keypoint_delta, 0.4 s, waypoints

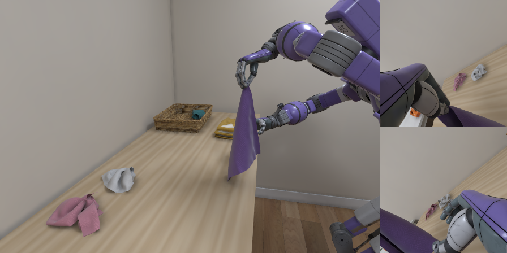R 266 370 1057, -38 17 -91, -92 0 38, 44, tips 14 17 124, 21 76 125, 4 76 125, -12 77 122. L 186 140 904, -25 94 -25, 95 28 12, 0, tips 10 -38 124, 18 -46 124, 5 -50 126, -13 -47 122. Base. Camera 1333, -1 30 95, 100 3 0

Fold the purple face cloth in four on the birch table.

R496502493513501497503501496t500500500i500500500m500500500r500500500 L485499499516503501511500486t507475490i502510496m500509495 B500500500
